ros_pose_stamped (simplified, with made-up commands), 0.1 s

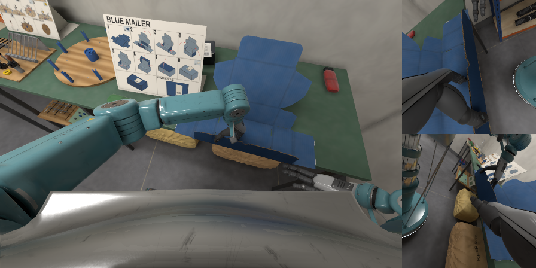R 181 -377 819, 0 0 -100, 67 74 0, 30, tips 56 104 74, 27 143 97, 4 154 102. L 370 -91 847, -5 45 -89, -28 85 45, 96, tips 23 -7 124, 22 -116 120, 2 -125 122. Base. Head 0 63. Camera 121 0 1368, 45 0 -89, 0 -100 0
right_pose: {position: {x: 0.1812, y: -0.3769, z: 0.8191}, orientation: {x: 0.360, y: 0.933, z: 0.000, w: 0.001}}
right_gripper: {position: 0.0299}
right_thumb: {thumb_x: 0.0560, thumb_y: 0.1038, thumb_z: 0.0745}
right_index: {index_x: 0.0270, index_y: 0.1435, index_z: 0.0966}
right_middle: {middle_x: 0.0041, middle_y: 0.1538, middle_z: 0.1017}
left_pose: {position: {x: 0.3703, y: -0.0907, z: 0.8473}, orientation: {x: -0.144, y: 0.962, z: 0.233, w: 0.007}}
left_gripper: {position: 0.0960}
left_thumb: {thumb_x: 0.0226, thumb_y: -0.0071, thumb_z: 0.1243}
left_index: {index_x: 0.0221, index_y: -0.1156, index_z: 0.1199}
left_middle: {middle_x: 0.0018, middle_y: -0.1254, middle_z: 0.1218}
base: {forward: 0.0000, left: 0.0000, turn_left: 0.000}
head: {pan: 0.001, tilt: 1.100}

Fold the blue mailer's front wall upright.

right_pose: {position: {x: 0.1989, y: -0.3926, z: 0.8226}, orientation: {x: 0.354, y: 0.935, z: -0.012, w: -0.006}}
right_gripper: {position: 0.0302}
right_thumb: {thumb_x: 0.0561, thumb_y: 0.1040, thumb_z: 0.0746}
right_index: {index_x: 0.0270, index_y: 0.1434, index_z: 0.0962}
right_middle: {middle_x: 0.0042, middle_y: 0.1537, middle_z: 0.1018}
left_pose: {position: {x: 0.3696, y: -0.0840, z: 0.8367}, orientation: {x: -0.139, y: 0.955, z: 0.260, w: -0.003}}
left_gripper: {position: 0.0954}
left_thumb: {thumb_x: 0.0208, thumb_y: -0.0085, thumb_z: 0.1244}
left_index: {index_x: 0.0222, index_y: -0.1174, index_z: 0.1195}
left_middle: {middle_x: 0.0050, middle_y: -0.1231, middle_z: 0.1237}
base: {forward: 0.0000, left: -0.0001, turn_left: 0.000}
head: {pan: 0.000, tilt: 1.099}
